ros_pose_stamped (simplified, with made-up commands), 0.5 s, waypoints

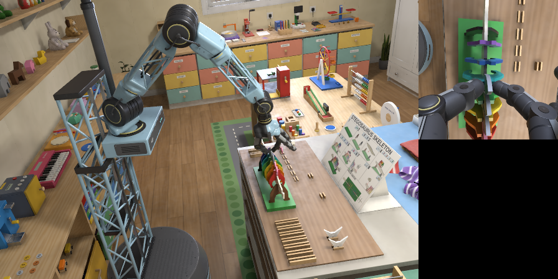R 695 28 212, 10 22 -97, 98 13 13, 10, tips 0 -18 175, 30 99 174, 0 15 177, -30 105 172. Camera 612 -1371 1071, -12 87 -48, 99 7 -12
pose: {position: {x: 0.6952, y: 0.0276, z: 0.2124}, orientation: {x: -0.650, y: -0.750, z: -0.117, w: 0.036}}
gripper: {position: 0.0098}
thumb: {thumb_x: 0.0000, thumb_y: -0.0179, thumb_z: 0.1751}
index: {index_x: 0.0303, index_y: 0.0989, index_z: 0.1739}
middle: {middle_x: 0.0000, middle_y: 0.0151, middle_z: 0.1772}
ring: {ring_x: -0.0303, ring_y: 0.1048, ring_z: 0.1724}

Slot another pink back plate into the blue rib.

pose: {position: {x: 0.7026, y: 0.0535, z: 0.2522}, orientation: {x: -0.646, y: -0.754, z: -0.117, w: 0.039}}
gripper: {position: 0.0194}
thumb: {thumb_x: 0.0000, thumb_y: -0.0227, thumb_z: 0.1762}
index: {index_x: 0.0303, index_y: 0.1240, index_z: 0.1576}
middle: {middle_x: 0.0000, middle_y: 0.0200, middle_z: 0.1782}
ring: {ring_x: -0.0303, ring_y: 0.1230, ring_z: 0.1591}
